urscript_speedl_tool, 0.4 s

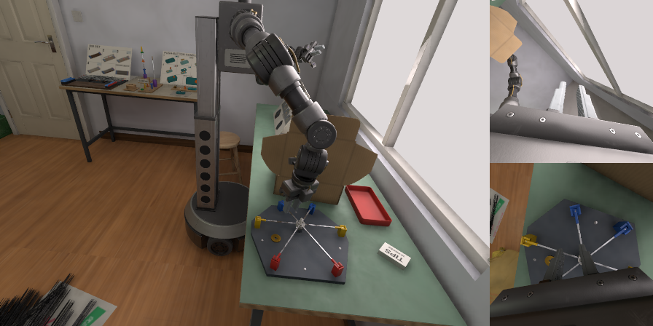R 194 543 624, -8 99 15, 89 0 46, 29. L 422 146 1465, 32 -27 -91, 52 -75 41, 22. Base. Camera 1395, 4 52 85, 100 -7 0

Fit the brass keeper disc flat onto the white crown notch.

speedl(in_tool([-0.077, -0.142, 0.003, 0.00, -0.35, -0.09]), a=5) # right
rq_move(151) # right
speedl(in_tool([0.000, 0.000, 0.000, 0.00, 0.00, 0.00]), a=5) # left
rq_move(204) # left
set_base([0.000, 0.000, 0.000])
